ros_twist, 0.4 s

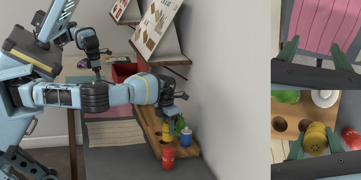R 631 -314 107, 14 5 -99, 32 -95 0, 41. L 392 231 147, 18 1 -98, 0 -100 -1, 66. Base. Camera 259 -1633 798, 16 92 -35, 99 -17 1

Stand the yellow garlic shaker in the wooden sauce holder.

right_twist: {linear: {x: -0.017, y: 0.060, z: -0.024}, angular: {x: 0.00, y: 0.00, z: 0.00}}
right_gripper: {position: 0.031}
left_twist: {linear: {x: 0.000, y: 0.000, z: 0.000}, angular: {x: 0.00, y: 0.00, z: 0.00}}
left_gripper: {position: 0.066}
cmd_vel: {linear: {x: 0.000, y: 0.000}, angular: {z: 0.000}}
